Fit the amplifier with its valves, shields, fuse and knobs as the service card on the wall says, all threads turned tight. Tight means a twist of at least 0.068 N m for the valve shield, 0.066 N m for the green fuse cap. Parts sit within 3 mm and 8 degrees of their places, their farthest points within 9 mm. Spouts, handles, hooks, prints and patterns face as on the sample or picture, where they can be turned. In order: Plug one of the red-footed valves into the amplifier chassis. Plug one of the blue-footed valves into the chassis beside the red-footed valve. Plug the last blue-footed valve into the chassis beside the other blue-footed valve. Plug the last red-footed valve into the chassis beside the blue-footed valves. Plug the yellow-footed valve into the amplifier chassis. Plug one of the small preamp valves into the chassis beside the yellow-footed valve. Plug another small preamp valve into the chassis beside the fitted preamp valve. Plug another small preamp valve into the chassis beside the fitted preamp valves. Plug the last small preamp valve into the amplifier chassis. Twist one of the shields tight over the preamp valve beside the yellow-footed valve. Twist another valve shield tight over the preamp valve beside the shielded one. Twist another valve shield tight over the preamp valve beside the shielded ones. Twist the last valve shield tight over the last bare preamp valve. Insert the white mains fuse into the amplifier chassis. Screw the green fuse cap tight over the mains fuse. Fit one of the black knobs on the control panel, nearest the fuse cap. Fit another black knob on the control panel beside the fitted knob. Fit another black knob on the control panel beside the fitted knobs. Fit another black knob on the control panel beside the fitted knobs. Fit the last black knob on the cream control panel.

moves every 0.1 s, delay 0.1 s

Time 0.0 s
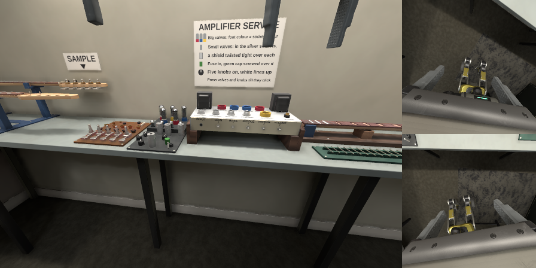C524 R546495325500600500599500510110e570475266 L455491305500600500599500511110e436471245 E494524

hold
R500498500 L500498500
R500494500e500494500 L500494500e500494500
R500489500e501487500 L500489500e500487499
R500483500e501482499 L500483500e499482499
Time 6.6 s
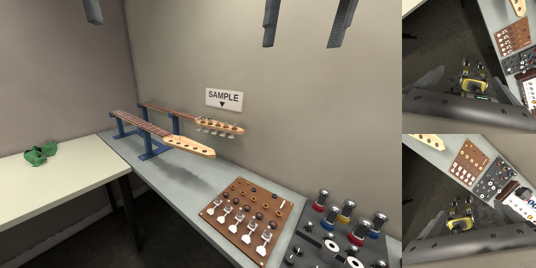C524 R546495325500600500599500510110e571475267 L455491305500600500599500511110e436471246 E494524

B508500498
B502500495
B501500486
B503500474
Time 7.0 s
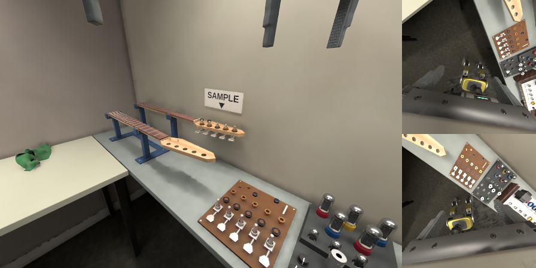C523 R546495325500600500599500510110e571475266 L455491305500600500599500511110e436471246 E494524

L501500502 B506500463
B508500453
R501500500 L501500501 B509499444
B509499436
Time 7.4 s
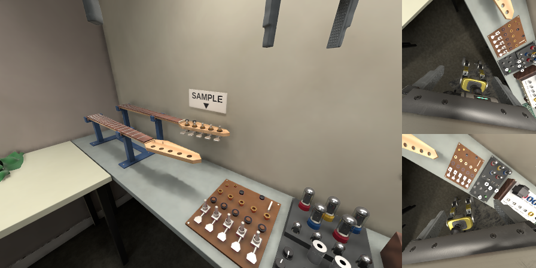C524 R546495325500600500599500510110e572475265 L455490305500600500599500511110e437471247 E494524

R502500500 L502500500 B510499430
B511500425
B511500423
R500500500 B511499423
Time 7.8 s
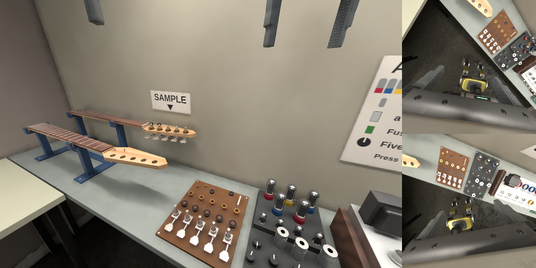C524 R546495325500600500599500510110e572475265 L456491305500600500599500511110e437471248 E494524

B511499424
R501500499 B510499427
B510499432
B509499438
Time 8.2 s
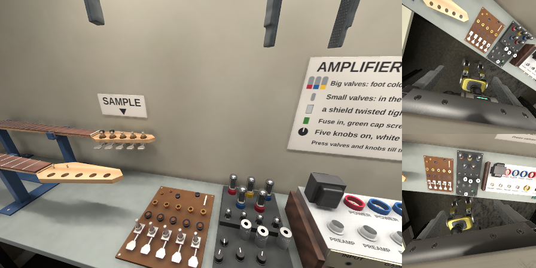C524 R546495324500600500599500510110e572475265 L456491305500600500599500511110e437471247 E494524

B508500446
B506500456
R499500500 B504500466
L499500499 B503500477
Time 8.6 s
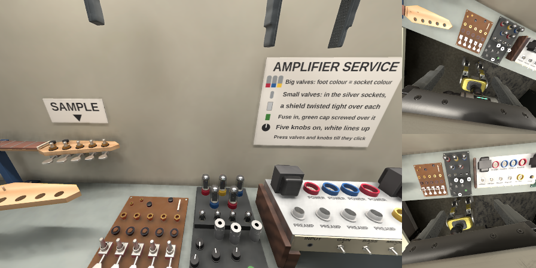C524 R546495324500600500599500510110e571475266 L456491305500600500599500511110e436471245 E494524

R499500500 L499500499 B502500489
R498500500 L498500500
hold
hold
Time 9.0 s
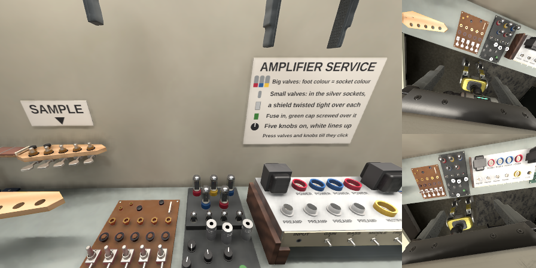C524 R546495325500600500599500510110e571475266 L455491305500600500599500511110e436471245 E494524

hold
hold
hold
hold
E496501
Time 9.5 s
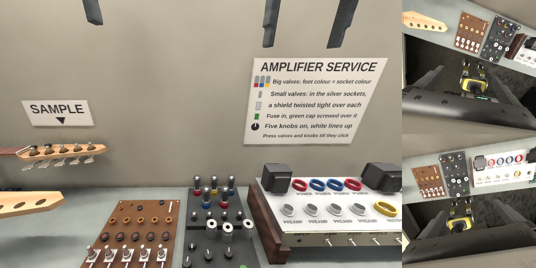C524 R546495325500600500599500510110e571475266 L455491305500600500599500511110e436471245 E494524

E477508
E446518
E413530
E389538
